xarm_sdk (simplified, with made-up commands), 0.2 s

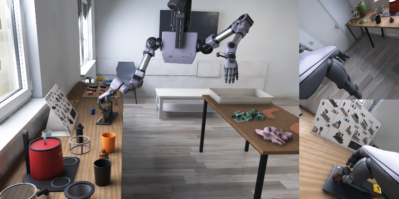R 484 -506 126, 0 1 -100, -1 -100 -1, 32, tips 14 23 125, 23 70 126, 5 70 125, -11 40 61, -27 38 55. L 517 347 406, 0 0 -100, -100 0 0, 96, tips 15 12 123, 26 -105 124, 5 -106 125, -16 -106 122, -40 -102 103. Base. Camera 2255 115 743, -95 -15 -28, -16 99 3
right.set_servo_cartesian([484.1, -505.6, 125.9, -179.5, 0.2, -0.6])
right.set_gripper_position(285)
right.move_thumb(14.5, 23.2, 124.6)
right.move_index(22.6, 70.5, 125.7)
right.move_middle(5.0, 70.3, 125.3)
right.move_ring(-11.4, 40.4, 61.2)
right.move_little(-27.2, 37.9, 55.2)
left.set_servo_cartesian([517.0, 347.0, 406.2, 180.0, 0.0, -90.0])
left.set_gripper_position(850)
left.move_thumb(15.0, 12.0, 123.1)
left.move_index(25.9, -105.4, 124.4)
left.move_middle(5.0, -106.2, 125.3)
left.move_ring(-16.1, -106.3, 121.7)
left.move_little(-39.7, -102.0, 103.2)
base.move(0.0, 0.0, 0.0)

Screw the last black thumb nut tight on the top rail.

right.set_servo_cartesian([483.2, -506.3, 125.9, -179.5, 0.2, 28.4])
right.set_gripper_position(278)
right.move_thumb(15.1, 23.6, 124.2)
right.move_index(23.1, 70.9, 125.7)
right.move_middle(5.0, 69.7, 125.3)
right.move_ring(-11.6, 40.4, 64.6)
right.move_little(-27.2, 37.9, 59.2)
base.move(-0.2, 0.0, 0.0)
